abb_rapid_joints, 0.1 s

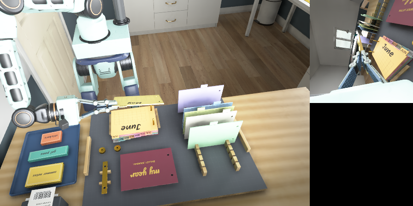R joints 38 63 19 92 42 84 93, 458 59 182, -17 96 -20, 49 -10 -86, 3. Torso joints 395. Base. Camera 1020 153 745, -69 8 -72, 16 99 -5
MoveAbsJ [37.8,63.0,18.9,92.1,42.4,84.3,92.6], vmax, fine, tool0;
g_MoveTo 3.1;
Set_torso [395.1];
Set_base [0.0,0.0,0.0];

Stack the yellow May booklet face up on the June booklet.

MoveAbsJ [35.3,67.8,15.4,84.8,43.2,90.7,106.8], vmax, fine, tool0;
g_MoveTo 0.0;
Set_base [0.0,0.1,0.0];
